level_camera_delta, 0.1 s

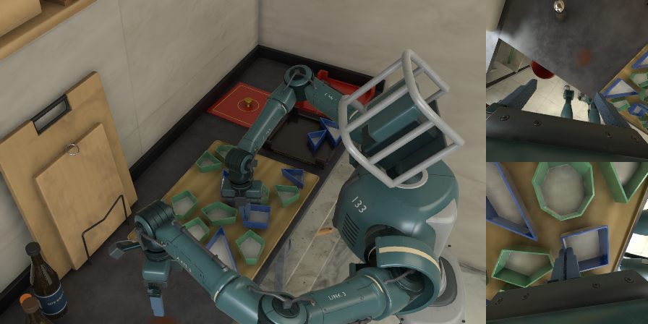R 5 1271 1195, 9 100 -2, 98 -9 -16, 2. L -169 1030 758, 0 100 0, 12 0 99, 110. Base. Camera 1301, 0 66 75, 100 0 0

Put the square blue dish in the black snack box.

R503473505500501500498 L500500500
